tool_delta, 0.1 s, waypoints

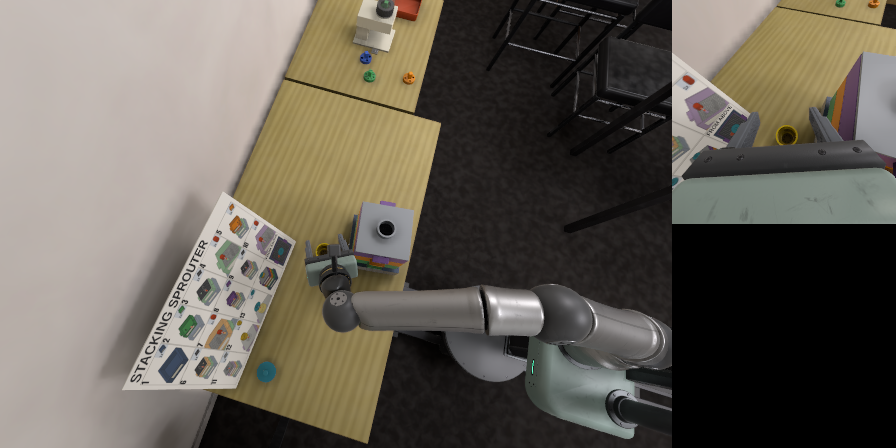R 1 751 177, -16 64 75, 98 0 21, 72. Base. Camera 906, 4 96 29, 100 -4 0

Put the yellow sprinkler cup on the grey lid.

R452499541500500500500 B501500500
